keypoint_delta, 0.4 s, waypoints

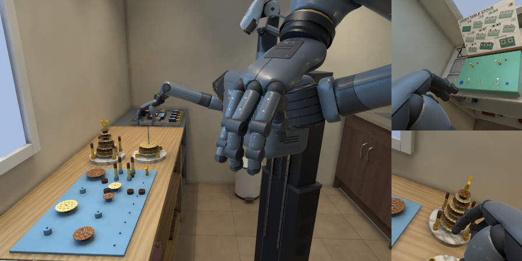R -265 388 1350, -6 94 -33, -99 -1 15, 40, tips 17 8 124, 27 84 125, 6 44 75, -13 40 67. L 83 120 325, 0 100 0, 73 0 69, 96, tips 17 13 122, 29 -106 123, 6 -107 125, -18 -107 121. Base. Camera 596, 0 30 95, 100 -1 0

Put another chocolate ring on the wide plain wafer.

R494518403483498493496499511t500503500i499494500m500500500r500501500 L500500500 B500500500
